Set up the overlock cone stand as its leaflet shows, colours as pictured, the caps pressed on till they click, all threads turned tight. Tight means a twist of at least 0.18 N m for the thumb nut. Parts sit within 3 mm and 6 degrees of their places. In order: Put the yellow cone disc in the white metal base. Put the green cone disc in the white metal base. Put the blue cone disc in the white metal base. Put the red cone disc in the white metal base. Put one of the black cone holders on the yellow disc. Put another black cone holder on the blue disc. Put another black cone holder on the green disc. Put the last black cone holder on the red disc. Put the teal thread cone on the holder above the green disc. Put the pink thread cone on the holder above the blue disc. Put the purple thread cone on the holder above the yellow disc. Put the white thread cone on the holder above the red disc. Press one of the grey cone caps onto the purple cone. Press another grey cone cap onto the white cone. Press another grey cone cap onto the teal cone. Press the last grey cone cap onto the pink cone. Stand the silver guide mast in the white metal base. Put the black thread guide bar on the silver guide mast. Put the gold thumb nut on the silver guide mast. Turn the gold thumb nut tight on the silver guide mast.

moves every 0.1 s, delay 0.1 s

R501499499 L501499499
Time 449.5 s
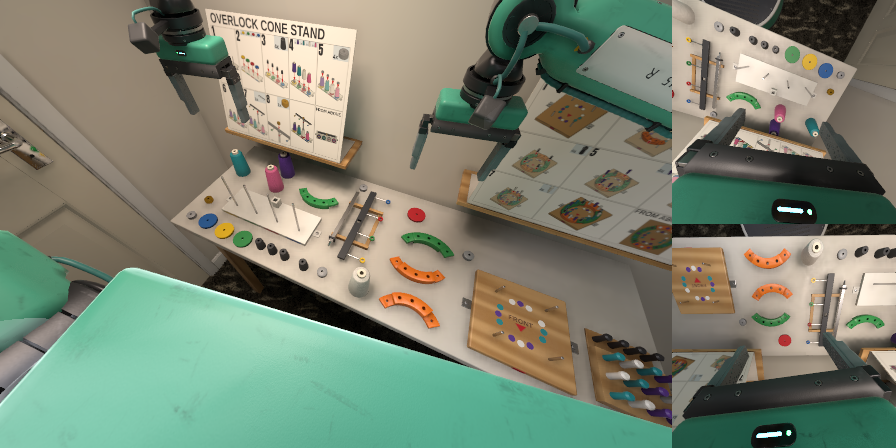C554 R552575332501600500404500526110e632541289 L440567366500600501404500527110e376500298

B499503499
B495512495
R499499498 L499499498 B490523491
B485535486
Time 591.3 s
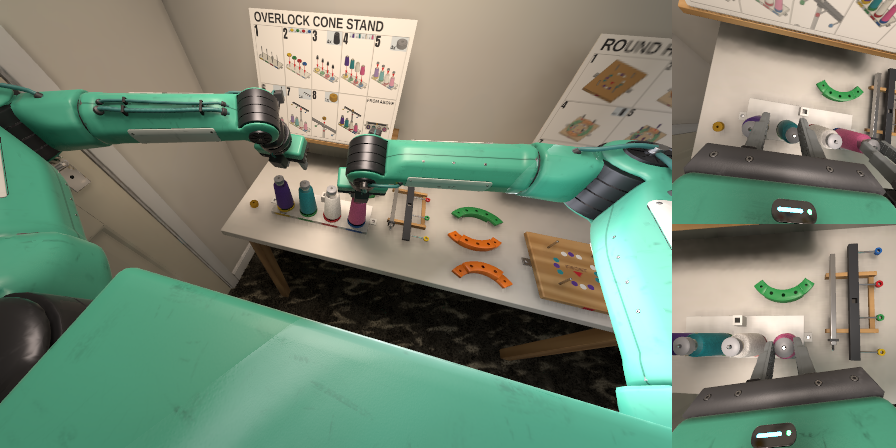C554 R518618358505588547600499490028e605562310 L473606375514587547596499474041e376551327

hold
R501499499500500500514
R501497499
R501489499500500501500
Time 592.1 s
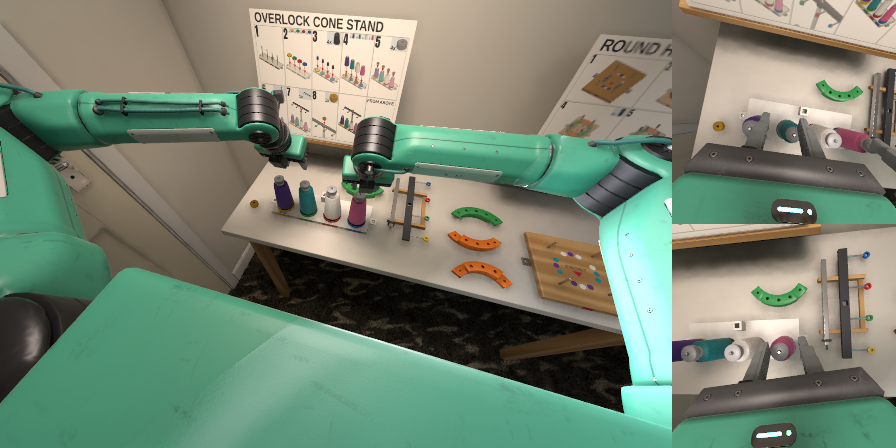C554 R525612362508591540598500480042e608560308 L474606375514587548596499474041e376551327

R558493527487523504500 L519504497
R562493528487525505500 L532508496
R561493529488525506500 L543511495
R562493529488525507500 L554514493
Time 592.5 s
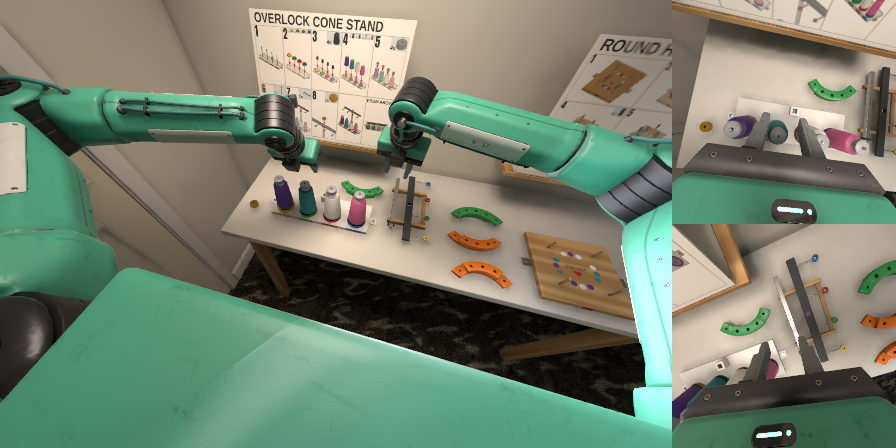C554 R550609374512597519585500448042e615560304 L485610374514587547596499474041e387552335

R561493528489524508500 L561516492500500500487e559503533
R554493525491522508500 L565517492
R547493521494519507500 L565517492
R535494516496514505500 L564517492
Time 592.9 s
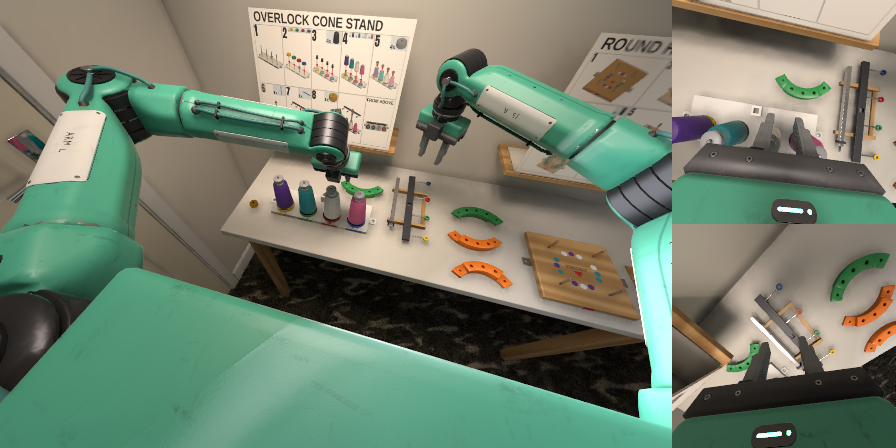C555 R572606385503600502565500424042e617560303 L511617371514587547596499474028e412554348

R524496510497510504500 L564517492
R511498505 L564517492
L561519492
L549526493
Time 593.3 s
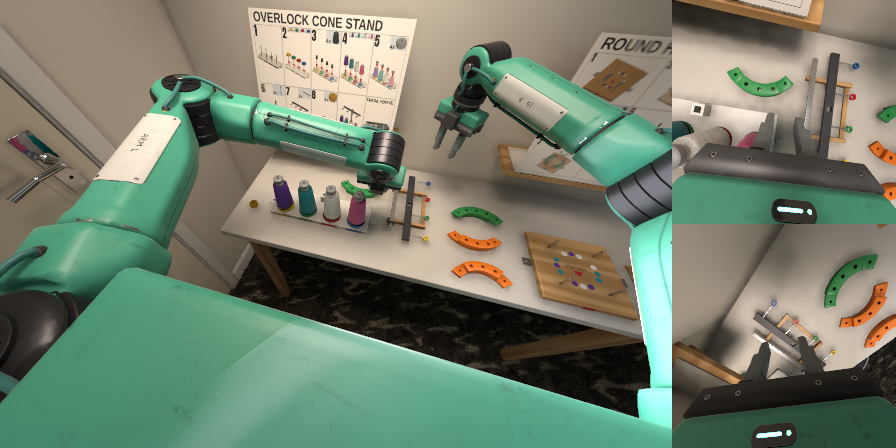C555 R579606388499600499558500418042e616560303 L538625368513587547597499474028e440560352

L534532495e540520498
L516530498e520516498
L506523499
L499513500
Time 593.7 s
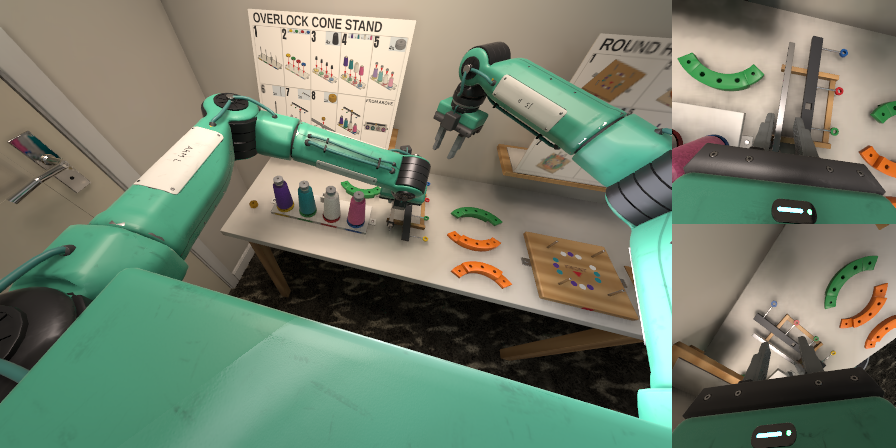C554 R578606388499600500558500418042e616560303 L548637367513587547597499474028e451567352

hold
hold
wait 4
R498499499 L498499500
hold
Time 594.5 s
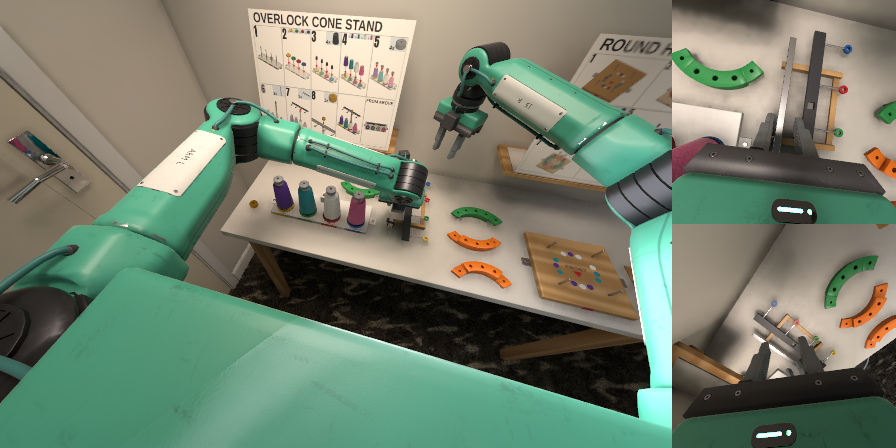C554 R578606388499600500558500418042e616560303 L547638367514587547596499474028e450568352

hold
hold
L499507499
L498515499
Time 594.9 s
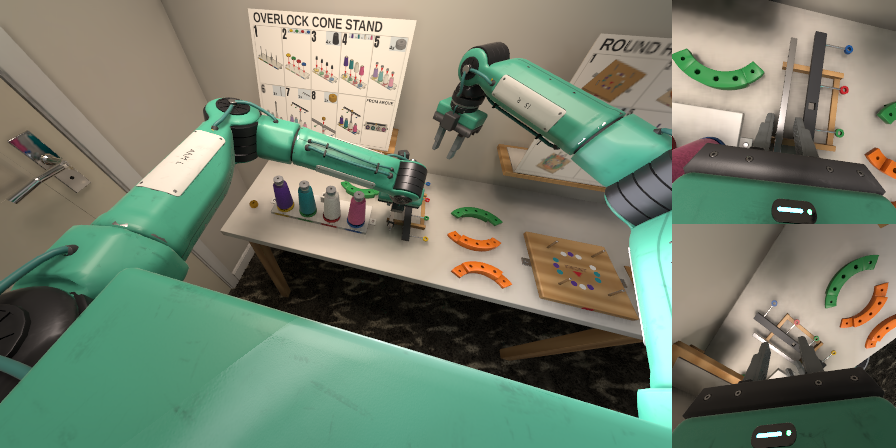C554 R578606388500600500558500418042e616560303 L547639368514587547596499474028e450568352

L498520500
L498519500
L499515499
R499498499 L500508499501500500471
